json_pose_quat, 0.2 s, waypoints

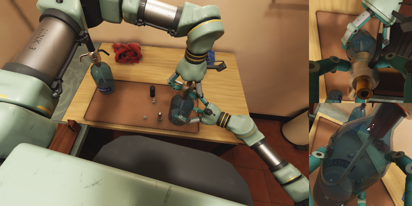R 462 -26 924, 34 92 -19, 94 -34 1, 106, tips 0 -71 146, 49 28 147, -46 30 147. L 449 -10 1040, 1 1 -100, -73 -68 -1, 38, tips 0 33 135, 21 -15 133, -19 -12 132. Base. Head 14 57. Camera 93 16 1473, 53 13 -84, 25 -97 0
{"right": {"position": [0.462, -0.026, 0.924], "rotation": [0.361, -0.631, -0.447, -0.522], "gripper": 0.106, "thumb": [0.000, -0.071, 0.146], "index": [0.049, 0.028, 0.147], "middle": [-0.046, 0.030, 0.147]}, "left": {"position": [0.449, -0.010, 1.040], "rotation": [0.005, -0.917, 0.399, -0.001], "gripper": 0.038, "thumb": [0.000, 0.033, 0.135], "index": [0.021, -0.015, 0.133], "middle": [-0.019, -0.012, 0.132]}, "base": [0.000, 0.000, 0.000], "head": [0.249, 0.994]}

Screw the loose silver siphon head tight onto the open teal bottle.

{"right": {"position": [0.461, -0.023, 0.919], "rotation": [0.364, -0.634, -0.445, -0.518], "gripper": 0.091, "thumb": [0.001, -0.030, 0.145], "index": [0.026, 0.000, 0.142], "middle": [-0.040, 0.003, 0.145]}, "left": {"position": [0.449, -0.013, 1.039], "rotation": [-0.001, -0.811, 0.585, 0.000], "gripper": 0.023, "thumb": [0.000, 0.014, 0.124], "index": [0.001, 0.003, 0.116], "middle": [0.002, 0.000, 0.114]}}
